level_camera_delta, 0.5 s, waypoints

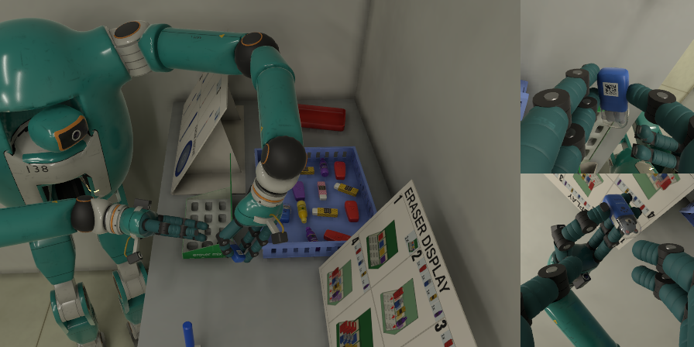R -115 699 644, 97 -4 -23, 19 71 67, 39, tips 0 -29 145, 12 28 147, -12 28 147. L -26 717 615, -31 95 -2, -85 -29 -43, 20, tips 0 24 143, 12 -14 156, -12 -12 156. Base. Camera 862, 1 65 76, 100 -2 0

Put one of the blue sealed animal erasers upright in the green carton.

R512500498500500500501t500500500i500500500m500500500 L481484511530441516485t500496499i500503499m500503500 B500500500
